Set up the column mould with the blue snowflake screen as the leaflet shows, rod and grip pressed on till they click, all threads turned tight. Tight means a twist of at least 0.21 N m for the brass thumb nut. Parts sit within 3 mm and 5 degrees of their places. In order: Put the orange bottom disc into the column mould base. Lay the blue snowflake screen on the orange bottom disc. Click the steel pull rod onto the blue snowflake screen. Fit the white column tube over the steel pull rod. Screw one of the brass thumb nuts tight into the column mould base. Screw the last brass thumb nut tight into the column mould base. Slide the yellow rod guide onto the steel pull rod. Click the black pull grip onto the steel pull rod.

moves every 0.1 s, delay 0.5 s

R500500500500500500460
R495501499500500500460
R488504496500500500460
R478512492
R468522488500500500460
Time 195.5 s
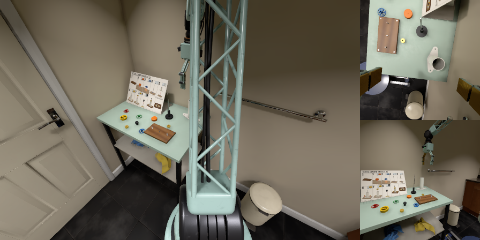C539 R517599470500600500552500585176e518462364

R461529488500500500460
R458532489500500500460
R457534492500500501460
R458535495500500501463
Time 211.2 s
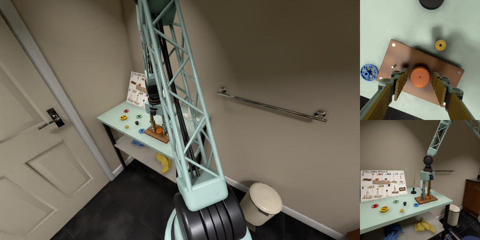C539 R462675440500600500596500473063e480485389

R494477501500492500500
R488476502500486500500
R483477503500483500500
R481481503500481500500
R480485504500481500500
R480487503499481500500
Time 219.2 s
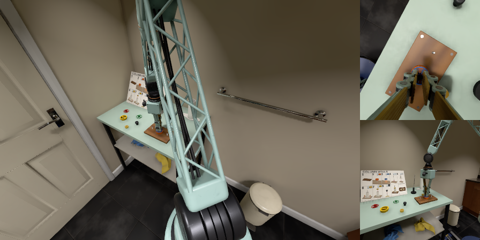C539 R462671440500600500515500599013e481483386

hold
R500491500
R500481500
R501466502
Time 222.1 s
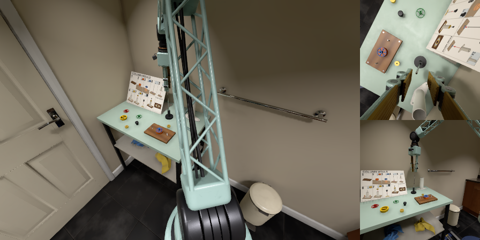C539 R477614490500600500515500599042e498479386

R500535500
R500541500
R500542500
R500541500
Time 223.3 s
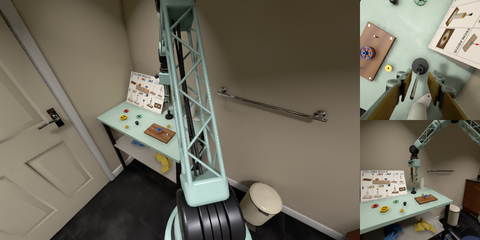C539 R477648490500600499515501599042e495491400

R500499500500500500460
R500500500500500500460
R500500500500500500460
hold
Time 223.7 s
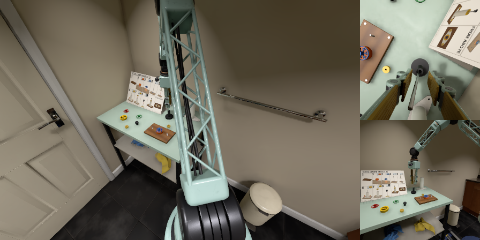C539 R477652490500600500515500599042e495492401

hold
hold
hold
hold
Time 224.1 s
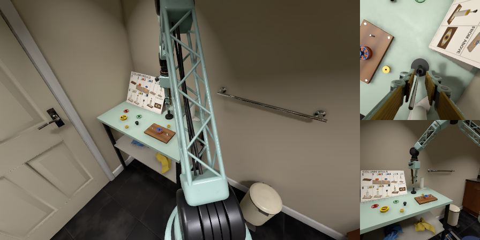C539 R477651490500600500515500599015e495492401

R500492500
R500483500
R500471500
R500466500
R500465499
R499470496
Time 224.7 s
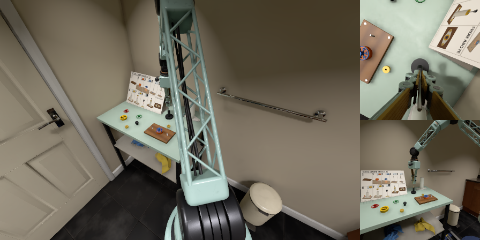C539 R477651490500600500515500599005e495492401

R495476486
R491480473
R488484461
R486489454
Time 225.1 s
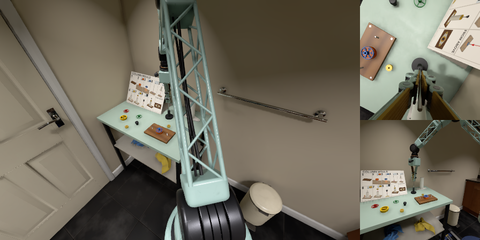C539 R477639490500600500515500599005e496486394

R485495451
R485499450
R486503451
R486507452
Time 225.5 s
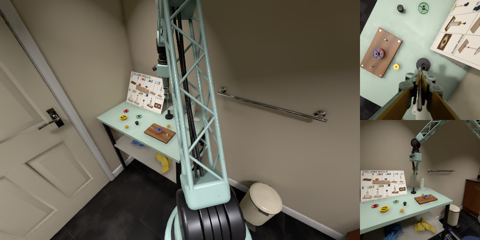C539 R474629482500600501515499599005e495477384

R486512455498500499500
R488515460
R491519471
R495520483
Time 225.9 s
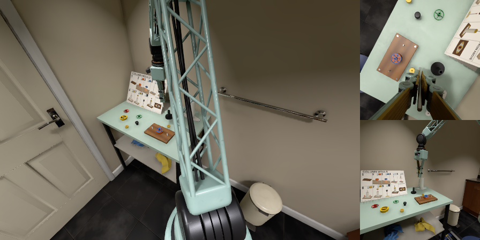C539 R468627461500600502515498599005e493468370

R498518493
R499513498498500501500
R500507500
hold
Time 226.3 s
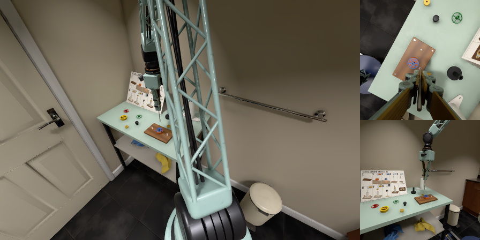C539 R463632445501600502515498599005e490465364

hold
hold
hold
R500501500
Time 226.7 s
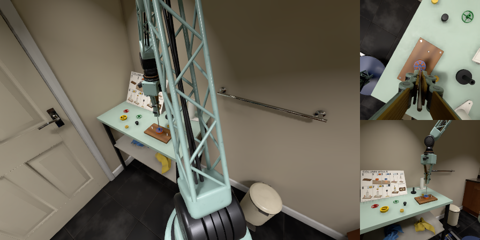C539 R462640440501600500515500599005e488467367

R500502500
R500504500
R500505500
R500506500
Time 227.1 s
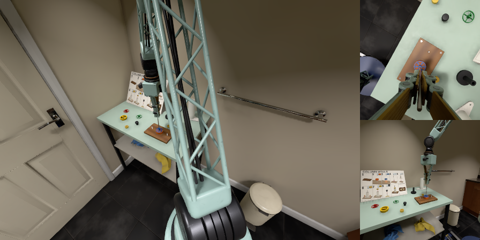C539 R462640440501600500515500599005e488467367

R500505500
R500505500
R500505500
R500506500
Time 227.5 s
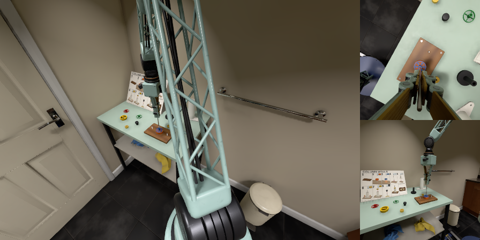C539 R462641440501600500515500599005e488468368

R500506500
R500506500
R500508500
hold
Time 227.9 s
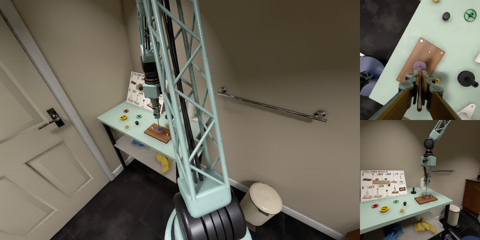C539 R462644440501600499515500599005e487469369

hold
hold
R500500500
hold
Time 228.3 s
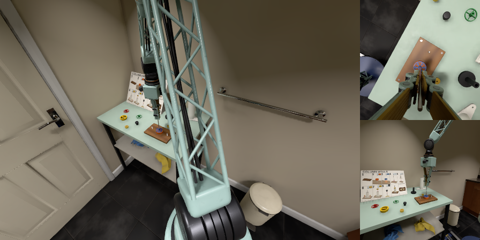C539 R462645440500600500515500599005e487469370

hold
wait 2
R500500501500500500536
hold
hold
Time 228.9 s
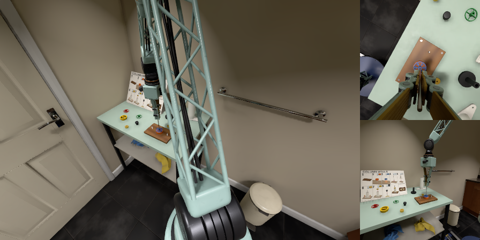C539 R462645440501600500515500599005e487469370

hold
hold
hold
hold
hold
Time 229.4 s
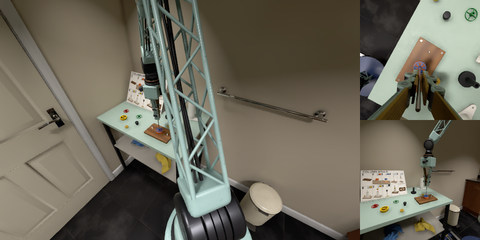C539 R462645440501600499515500599016e487469370

R508501498
R518501497
R531496500
R539490504
R544486512
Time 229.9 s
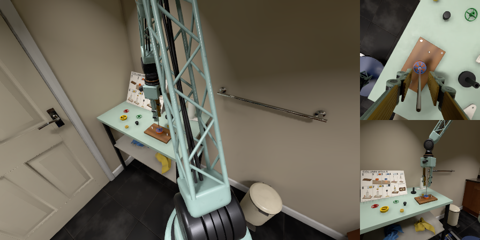C539 R462645440501600499515500599042e487469370

R545485521
R543486528500500499500
R541486532500500499540
R538487534500500498540
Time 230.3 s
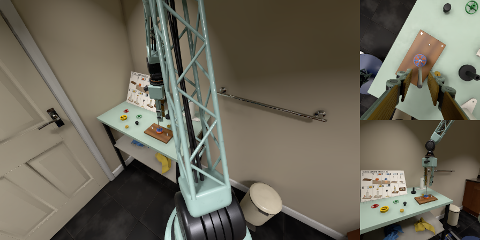C539 R473643441500600500514500599042e494467369

R537487537501500498540
R536488538501500498540
R536488538501500499532
R534490540
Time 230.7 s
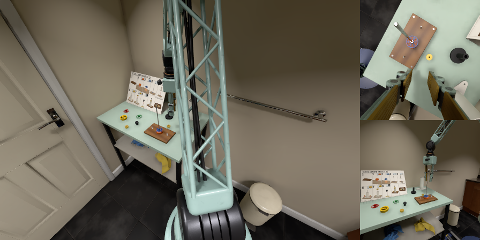C539 R492637451499600499514501599042e505467371

R533490540
R529493538
R526495535
R520499528
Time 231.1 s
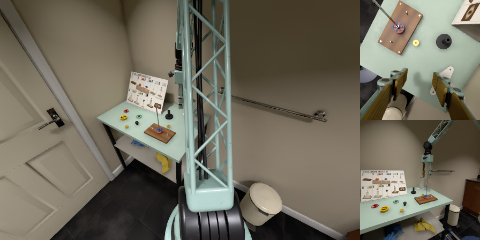C539 R507631467499600499514501599081e513471377

R515502521
R508506512
R503507505
R500506501
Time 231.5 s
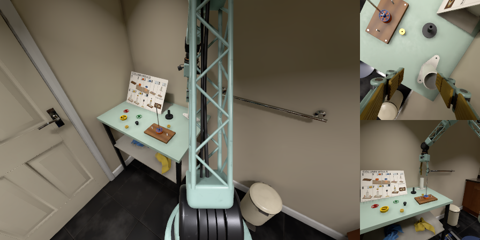C539 R520628483499600499514502599084e519477386

hold
hold
hold
R500507500
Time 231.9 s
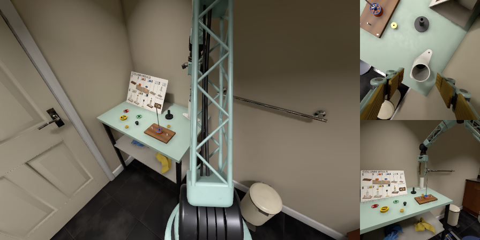C539 R524629489499600499514501599084e521481390

R500516500
R500527500
R500533500
R500533500
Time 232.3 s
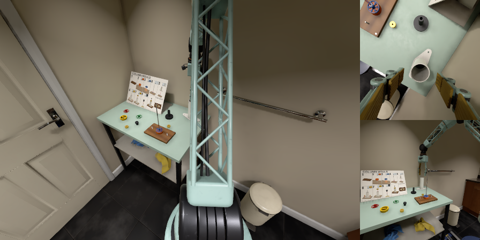C539 R524630489500600500514500599084e521481390

R500528500
R500519500
R500512500
R500506499
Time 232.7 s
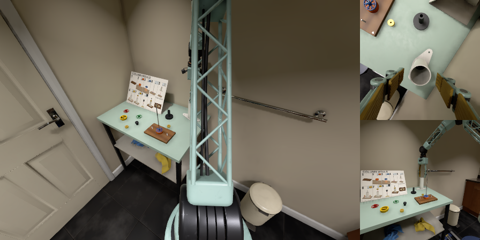C539 R524640489500600500514500599084e521485395

hold
hold
R500500500500500500460
R500500500500500500460
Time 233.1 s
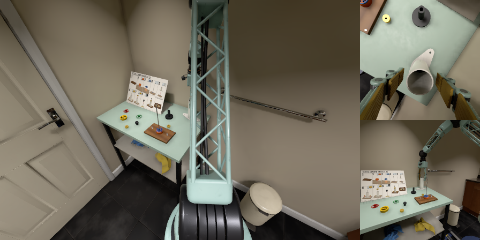C539 R524649489500600500514500599084e521489399

R500500500500500500460
R500500500500500500460
R500500500500500500460
R500500500500500500460
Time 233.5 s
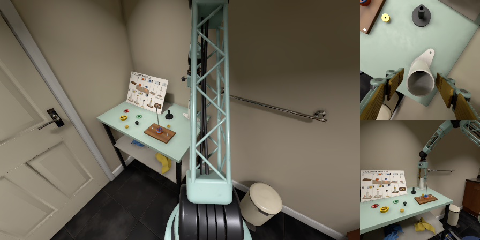C539 R524650489500600500514500599084e521489399

R500500500500500500490
R500500500500500500490
R500500500500500500490
hold
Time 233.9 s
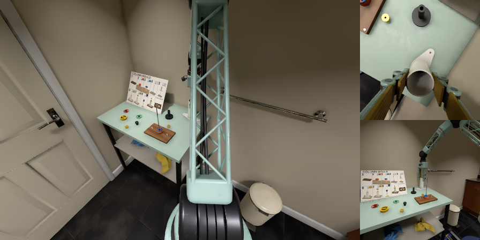C539 R524650489500600500514500599057e521489399

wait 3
R499491500
R499480500
R495465496
R491456493
R484450487
R478451484500499500500
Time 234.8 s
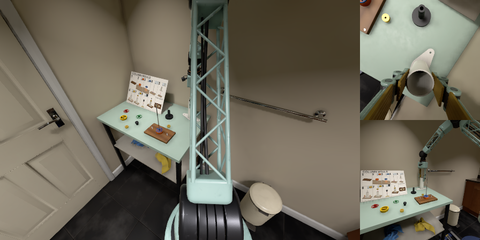C539 R524649489500600500514500599057e521488398

R474453480
R472455478499499500500
R471457477498498501500
R470458477
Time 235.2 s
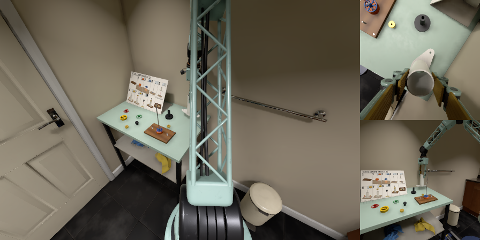C539 R520632486500600501515499599057e519479388

R469459476498499501500
R467460475
R466462474498499500500
R465463474498498501500
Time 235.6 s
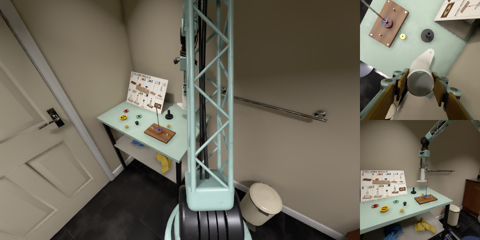C539 R509612477501600502513498599057e514468373

R465465473
R464467471499499501500
R462470470499499501500
R461473469498498501500
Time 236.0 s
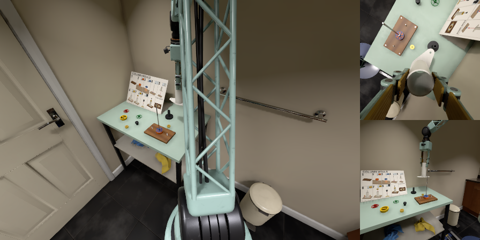C539 R495595466501600501511498599057e508460359

R462481471
R464491473498499501500
R471506478
R479520484
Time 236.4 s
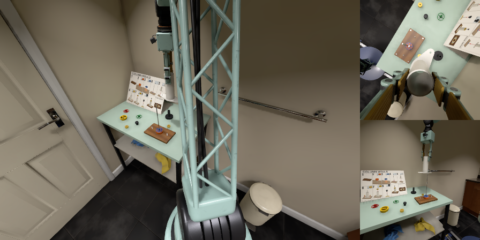C539 R482583456501600502510498599057e505455349

R489536492499499502500
R496548497
R499555499499499501500
R500557500
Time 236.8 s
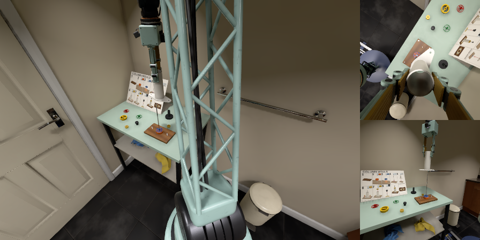C539 R465577442501600501508499600057e500451337

R500556500
R500555500
R500554500
R501551499
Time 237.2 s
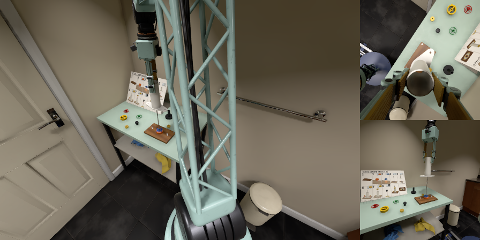C539 R462596440500600499507501600057e497454344

R501543499
R500534500
R500523500
R500515500
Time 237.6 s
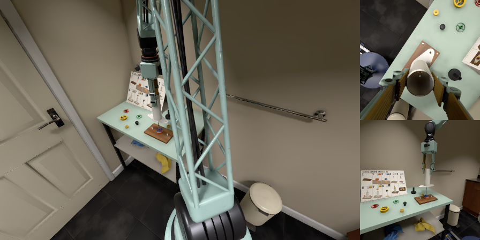C539 R462620440500600499507501600057e493460356

R500507499
hold
hold
hold
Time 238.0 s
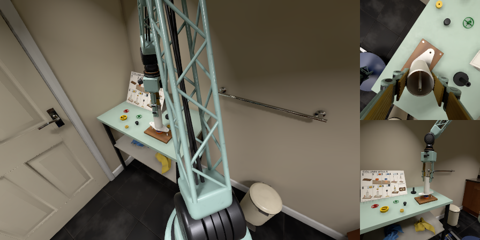C539 R462636440500600499507501600057e490465364

R500500501
R500501501
R500503500500499500500
R500504500
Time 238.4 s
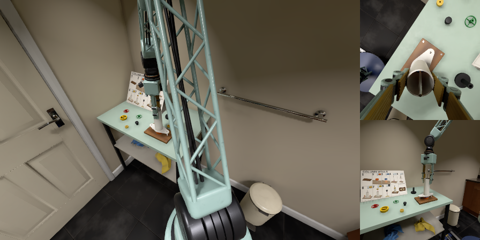C539 R462638440500600500507500600057e489466365

R500505500
R500505500
R500505500
R500505500
R500505500
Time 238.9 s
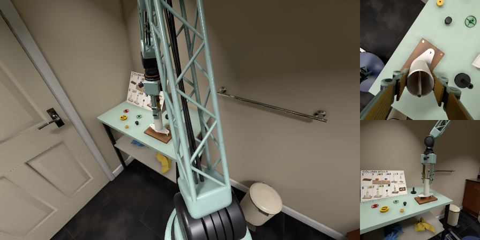C539 R462639440500600500506500600057e489466366

R500505500
R500505500
R500505500
R500505500
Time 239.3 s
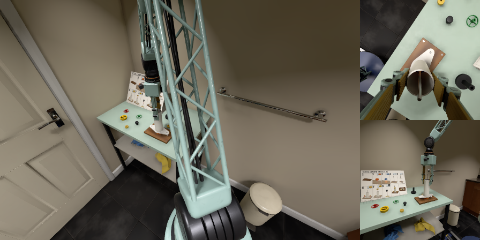C539 R462641440500600500506500600057e488468368

R500505500
R500505500
R500505500
R500504500
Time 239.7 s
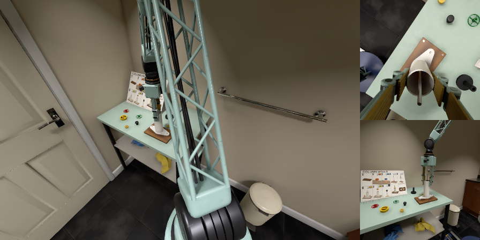C539 R462643440500600500506500600057e488468369

R500500500
hold
hold
hold
